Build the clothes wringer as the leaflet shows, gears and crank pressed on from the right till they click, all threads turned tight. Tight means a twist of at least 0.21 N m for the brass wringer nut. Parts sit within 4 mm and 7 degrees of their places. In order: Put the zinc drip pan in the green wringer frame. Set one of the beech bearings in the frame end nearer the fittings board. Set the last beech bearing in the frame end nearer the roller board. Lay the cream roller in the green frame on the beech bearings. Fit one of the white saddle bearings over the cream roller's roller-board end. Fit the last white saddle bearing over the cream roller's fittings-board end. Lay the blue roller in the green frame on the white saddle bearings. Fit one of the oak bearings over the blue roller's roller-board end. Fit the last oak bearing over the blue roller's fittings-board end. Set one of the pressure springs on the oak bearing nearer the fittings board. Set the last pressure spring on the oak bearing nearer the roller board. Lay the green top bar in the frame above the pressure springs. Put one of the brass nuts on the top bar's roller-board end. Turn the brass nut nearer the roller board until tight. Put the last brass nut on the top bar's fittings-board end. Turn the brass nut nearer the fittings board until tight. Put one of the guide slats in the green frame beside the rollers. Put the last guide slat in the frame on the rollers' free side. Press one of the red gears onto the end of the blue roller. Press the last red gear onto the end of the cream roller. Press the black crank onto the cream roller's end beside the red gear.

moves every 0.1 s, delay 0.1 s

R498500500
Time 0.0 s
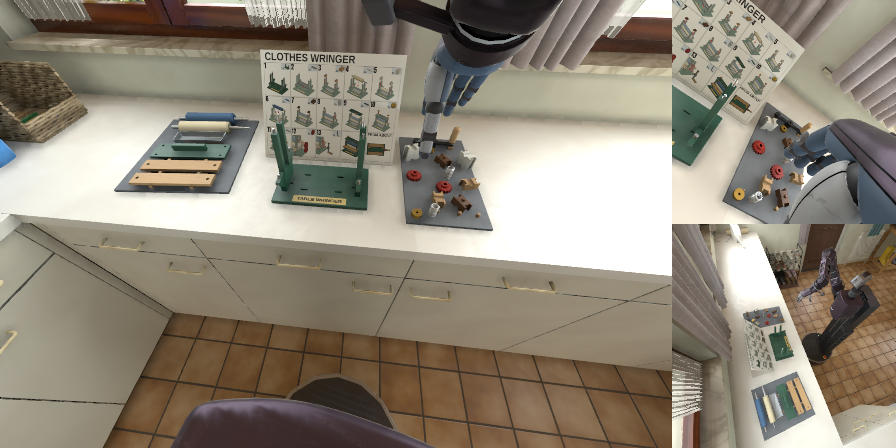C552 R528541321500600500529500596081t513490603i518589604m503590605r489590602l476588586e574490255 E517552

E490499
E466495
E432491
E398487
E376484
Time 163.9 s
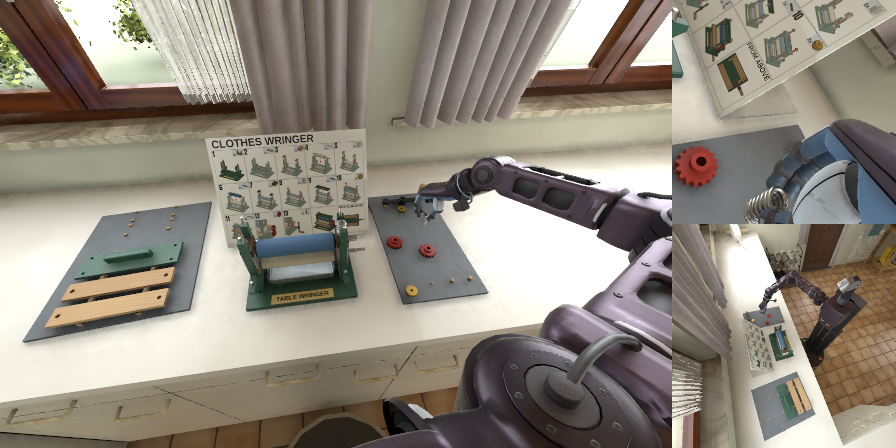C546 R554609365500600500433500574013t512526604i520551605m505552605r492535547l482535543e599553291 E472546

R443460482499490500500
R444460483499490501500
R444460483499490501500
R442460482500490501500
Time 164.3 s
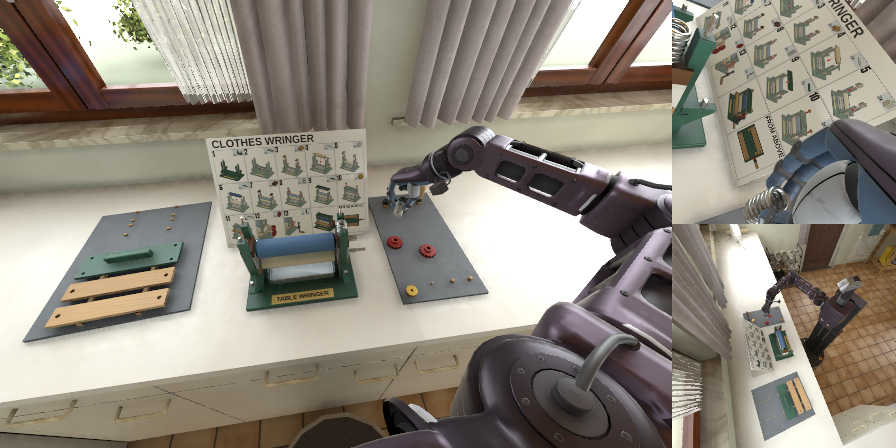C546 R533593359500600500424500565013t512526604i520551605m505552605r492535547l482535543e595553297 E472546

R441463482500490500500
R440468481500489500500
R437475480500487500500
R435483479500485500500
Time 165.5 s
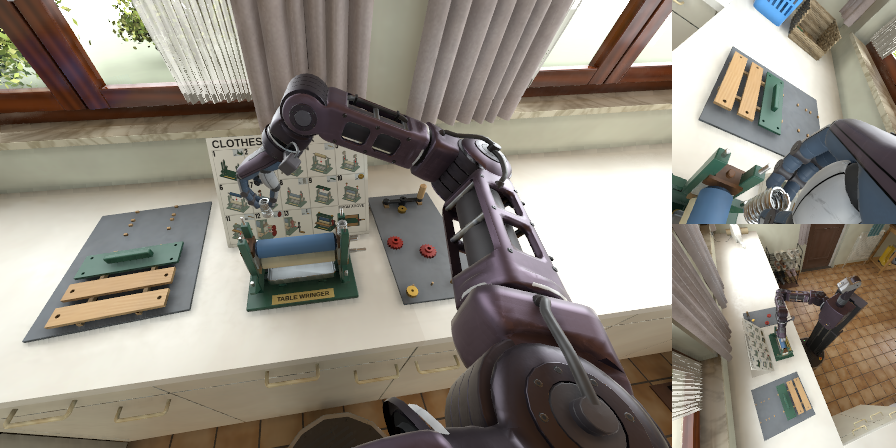C546 R459576336501600500401501511013t512526604i520551605m505552605r492535547l482535543e542554330 E472546

R477511491500494501500
R490522495
R498529498
R500530499e511485500
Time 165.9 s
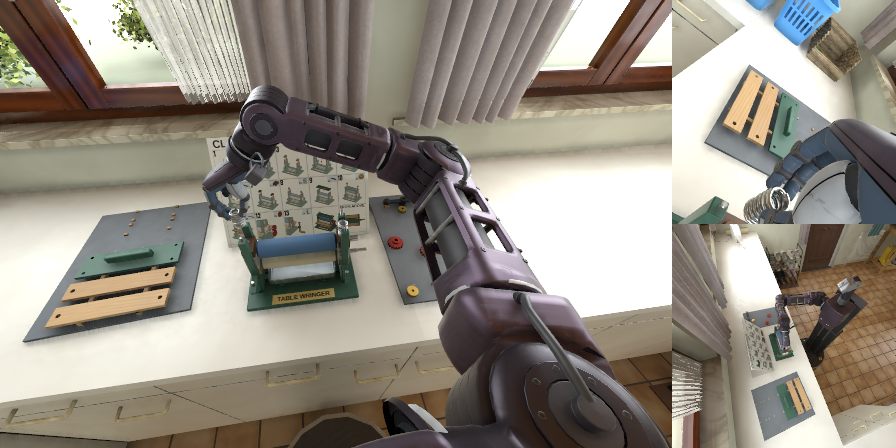C546 R451582334500600499400500504013t512526604i520551605m505552605r492535547l482535543e538558330 E472546

R499524498e510479501
R500511499e507484500
Rt501519493m500489495r500501500
R500499499
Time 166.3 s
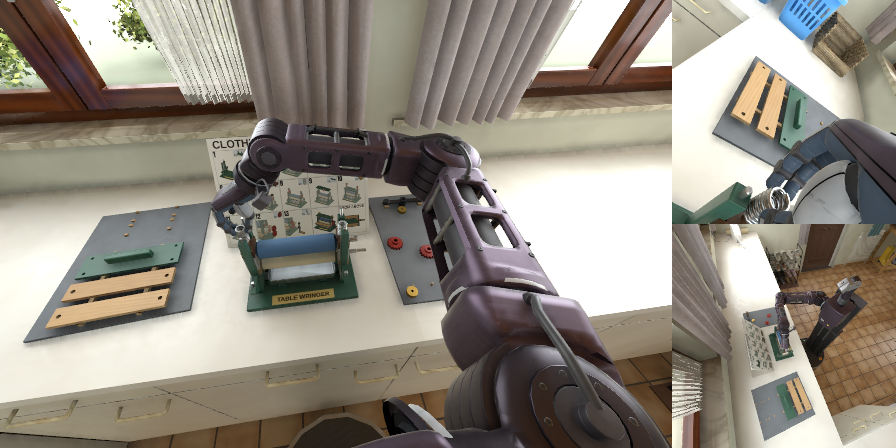C546 R451590334500600499400500504013t512526604i520551605m505552605r492535547l482535543e540553330 E472546

hold
hold
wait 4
R500501499
R500503500
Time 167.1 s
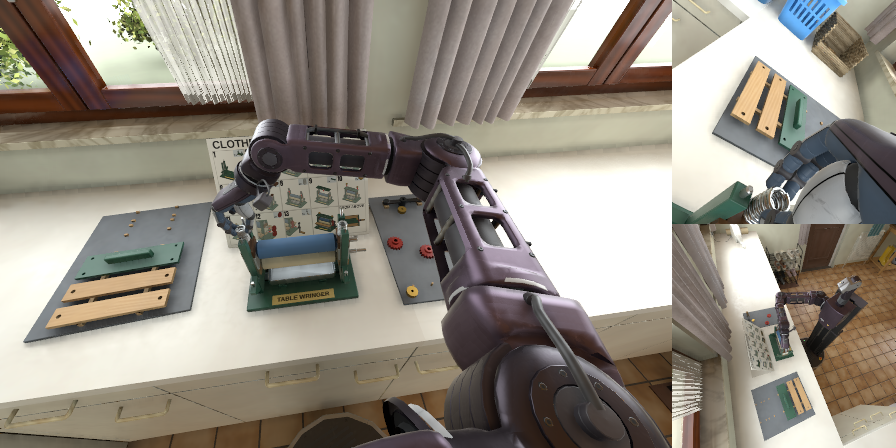C546 R451591334500600499400500504013t512526604i520551605m505552605r492536547l482535543e540554330 E472546

R500504501
R500504500
R500505499
R500505498
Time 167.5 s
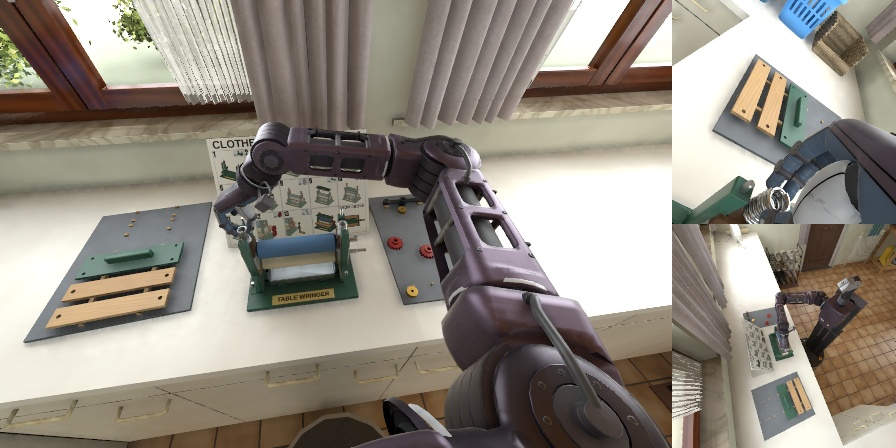C546 R451592334500600499400500504013t512526604i520551605m505552605r492536547l482535543e540555330 E472546

R499505498
R499504499
R499503499
hold
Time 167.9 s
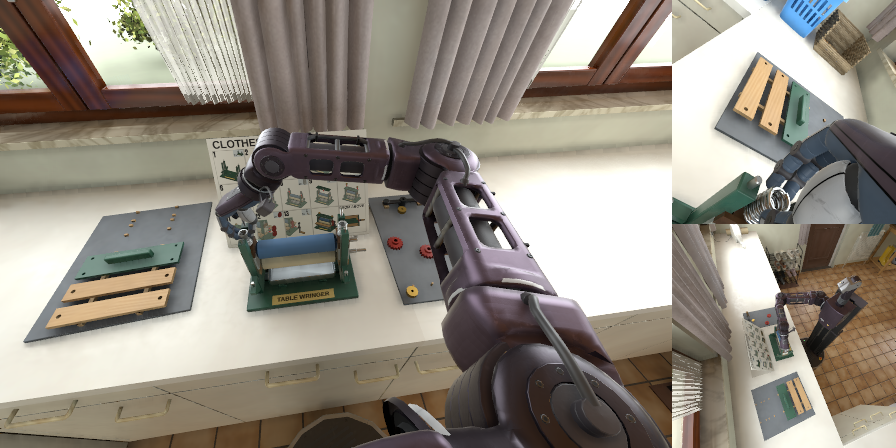C546 R451594334500600499400500504013t512526604i520551605m505552605r492536547l482535543e540556330 E472546

R500500498
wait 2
Rt501516495i498491497m500491496
Rt500507498i499496499m500496498
Rt500499500i500501500m500501500
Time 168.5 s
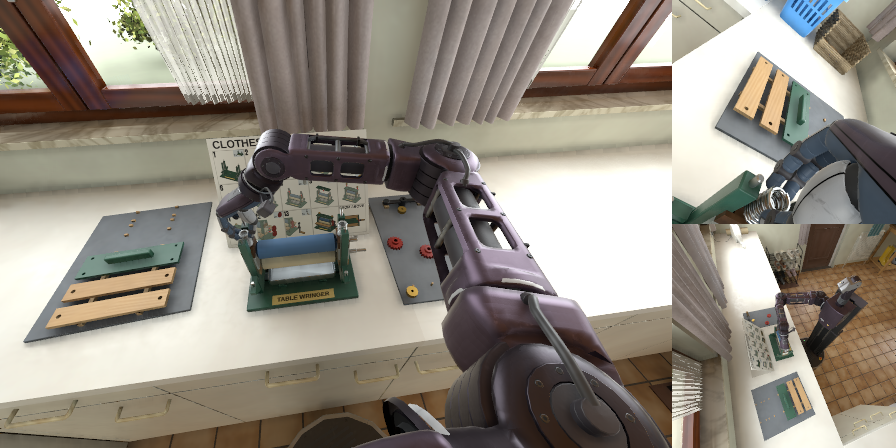C546 R451595334500600499400500504014t512525604i519551605m505552605r492536547l482535543e541556330 E472546

Rt500498500i500503500m500503500
Rt500496500i500505500m500505500
Rt500494500i500507500m500507500r500499503l500500502
Rt501495500l500499503
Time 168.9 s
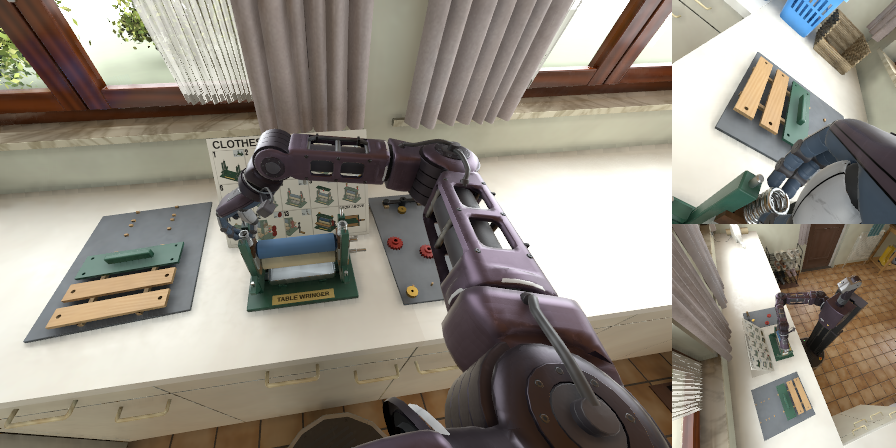C546 R451595334500600499400500504021t512522604i520555605m505556605r492536547l482535543e541556330 E472546

Rt501498500m500503500r500498506l500498505
R499499499r500500503
R499491499r500500503l500500502
R499480499t500499500i500501500r500500502l501500501
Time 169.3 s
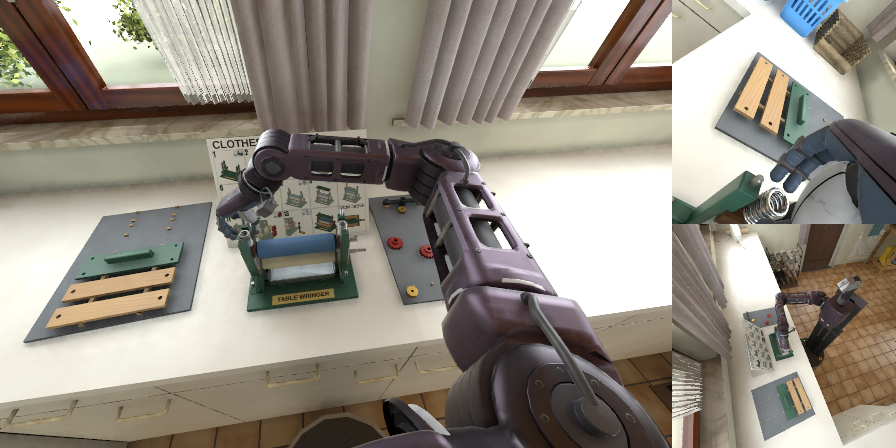C546 R451594334500600499400500504029t513519604i520560605m505560605r492535552l482533548e540555330 E472546

R499472499500501500500l501500501
R497472499500502500500r500500502
R492480502500507500500r500500501l500500501
R485491504500513500500l500500501
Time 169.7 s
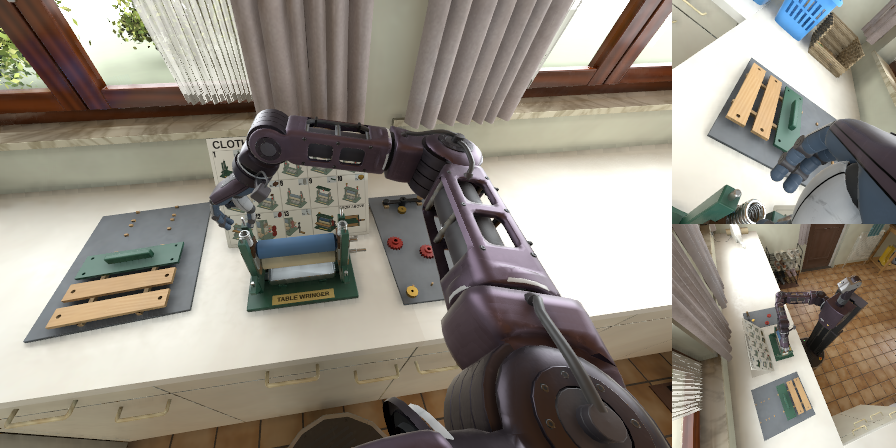C546 R450585335500600499400500506030t512518604i520561605m505560605r492534555l482533549e539551330 E472546

R475502509500521500500r500499501
R467509513500527500500
R460519516500530500500e460498498
R456530518501530499500e452505496
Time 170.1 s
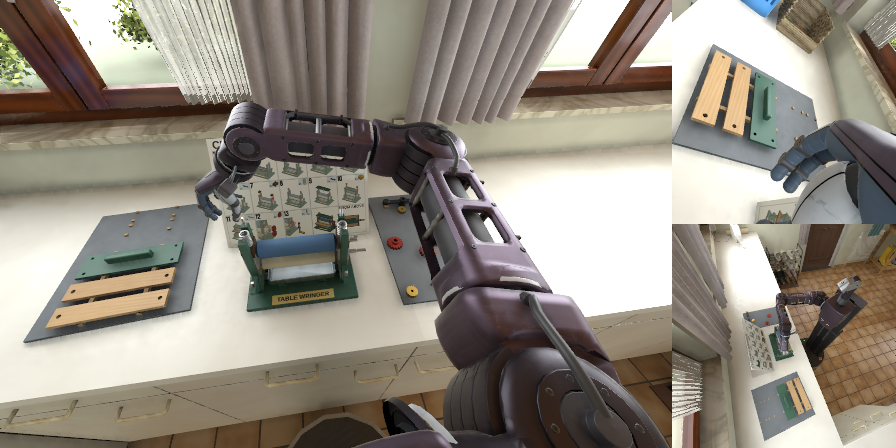C546 R441586339500600499406500535030t512518604i520561605m505560605r492534556l482533550e527549330 E472546

R455538519501529500500e447514493
R454542519501528500500e444518488
R456544518501526500500
R457540517501525500500
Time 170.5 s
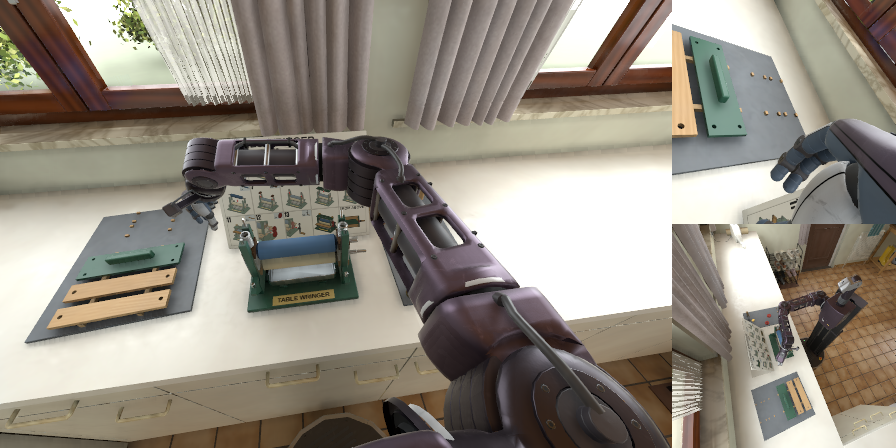C546 R424600347500600499426501567030t512518604i520561605m505560605r492534556l482533550e506555326 E472546

R465532513501521500500
R474525509502516500500
R486514505502509500500
R494506502
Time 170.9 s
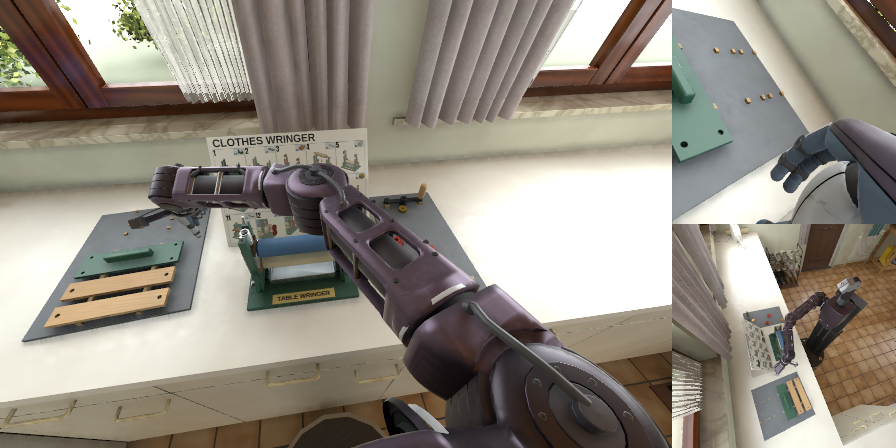C546 R412611353501600499445501584030t512518604i520561605m505560605r492534556l482533550e490560317 E472546

hold
hold
hold
B500501499
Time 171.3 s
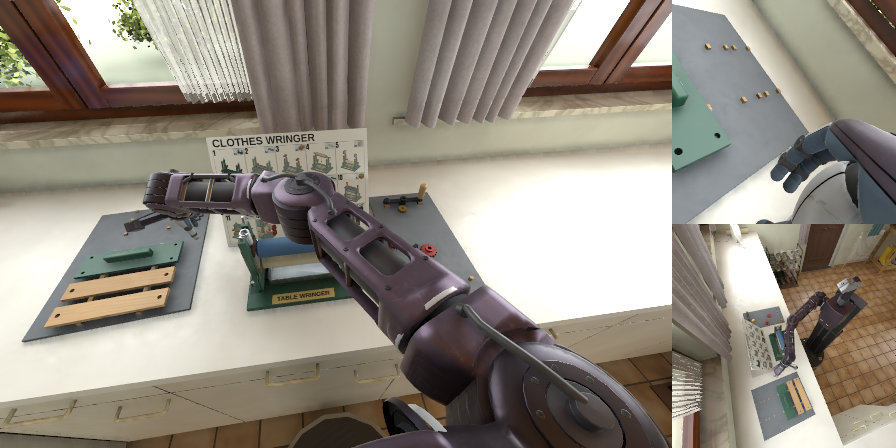C546 R411612353500600500447500585030t512518604i520561605m505560605r492534556l482533550e489561317 E472546

B500507497
B500517492
R498500498500500500500 B501528487
B501537481
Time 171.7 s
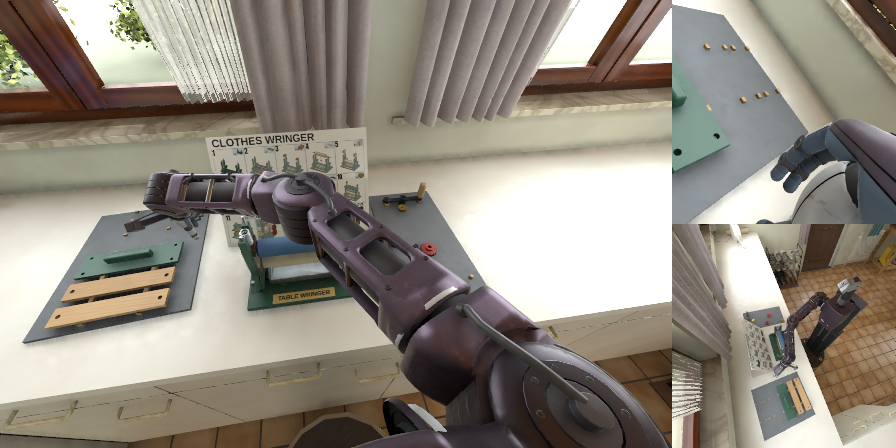C546 R410612353500600500447500585030t512518604i520561605m505560605r492534556l482533550e486561315 E472546

R497500497 B502546477
B502554473
B503560471
B503565468
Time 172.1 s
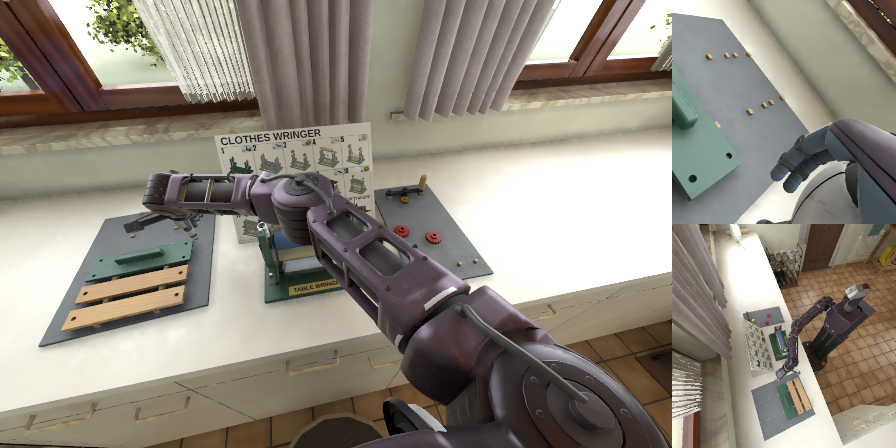C546 R410612353500600500447500585030t512518604i520561605m505560605r492534556l482533550e486561315 E472546

B504569466
B504572464
B504572464
B503572464
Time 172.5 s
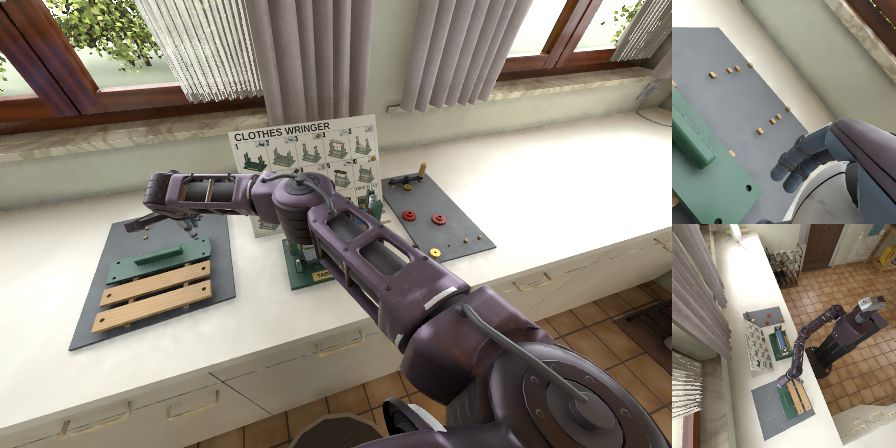C546 R410612353500600500447500585030t512518604i520561605m505560605r492534556l482533550e487561315 E472546

B503569466
B503564469
B503560470
B502553473
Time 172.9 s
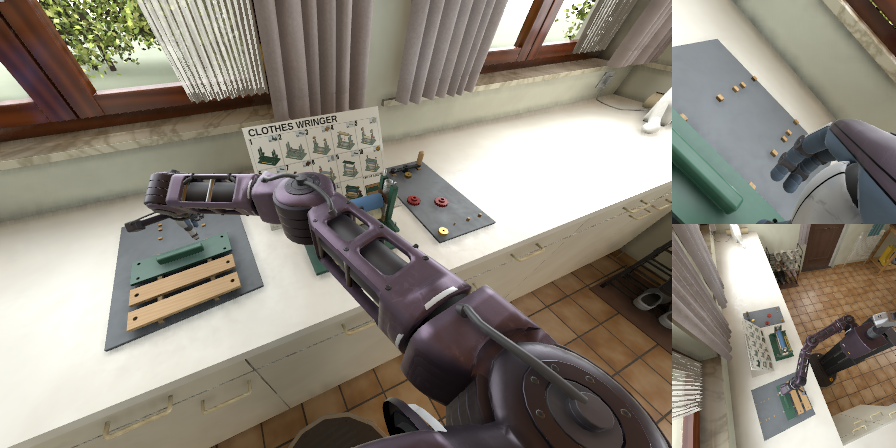C546 R411612353500600500447500585030t512518604i520561605m505560605r492534556l482533550e489561317 E472546

B502546477
B501537482
B501527487
B500517492
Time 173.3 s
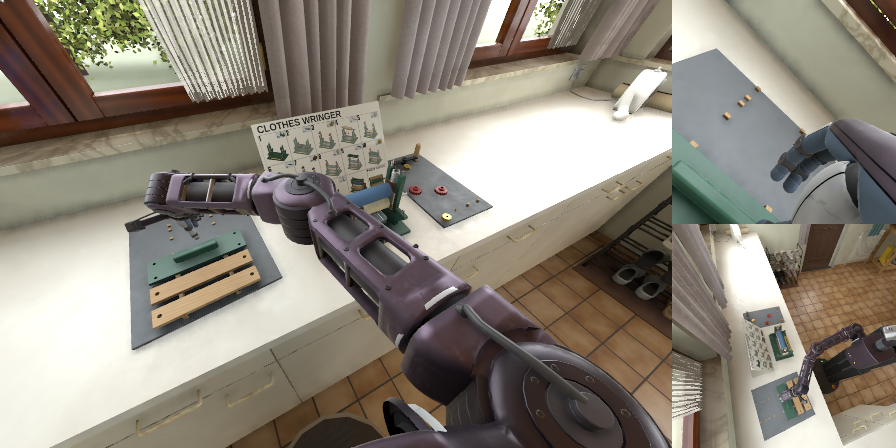C546 R411612353501600500447500585030t512518604i520561605m505560605r492534556l482533550e489561317 E472546

hold
hold
hold
R497502496 B500501500
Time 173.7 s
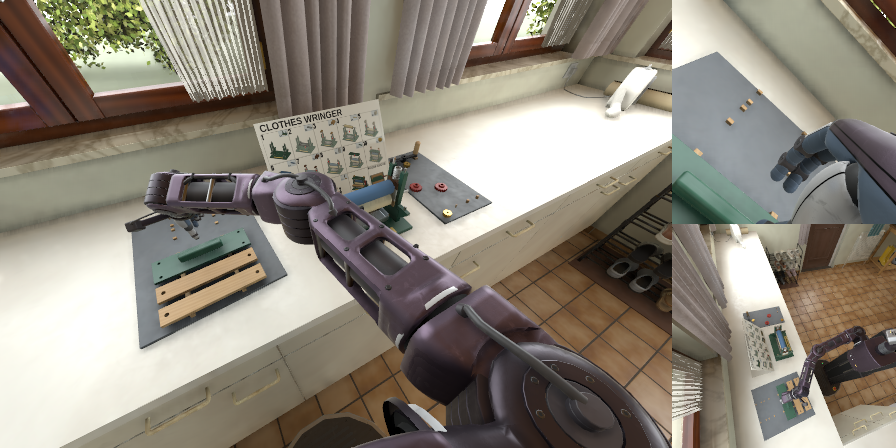C546 R411612353500600500447500585030t512518604i520561605m505560605r492534556l482533550e489561317 E472546

R492505492
R492512492
R496515496
R500512500
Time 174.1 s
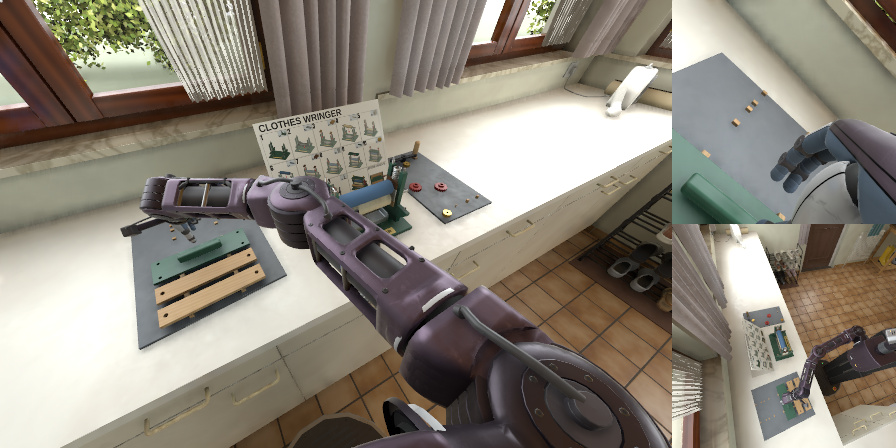C546 R409614351500600500447500585030t512518604i520561605m505560605r492534556l482533550e487562315 E472546

R501505500
hold
hold
hold
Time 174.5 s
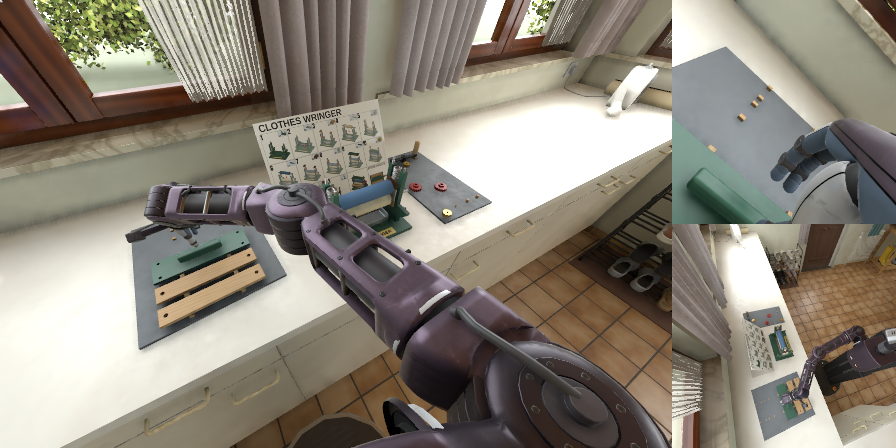C546 R409617351500600500447500585030t512518604i520561605m505560605r492534556l482533550e486564314 E472546

hold
R501499499
hold
R501499499
hold
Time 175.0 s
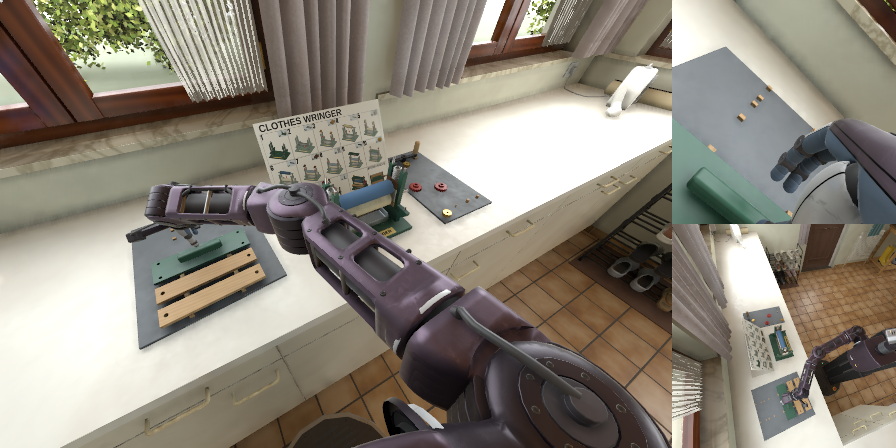C546 R409617352500600500447500585030t512518604i520561605m505560605r492534556l482533550e487564315 E472546

hold
R498513499
R497526499
R498532498
R499528498t500504500i500495500m501495500
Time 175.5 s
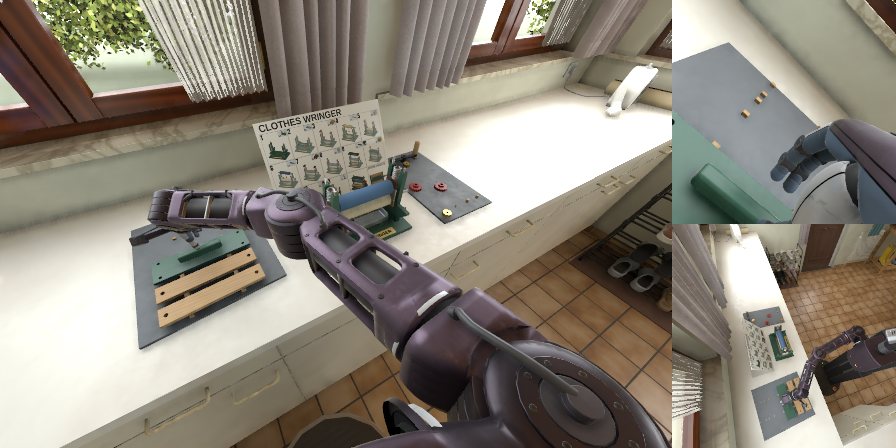C546 R408624352500600500447500585030t512518604i520561605m505560605r492534556l482533550e485569312 E472546

R500517498
Ri500495500m500495500
Rt500503500i500495500m500495500
Ri500495500m500495500
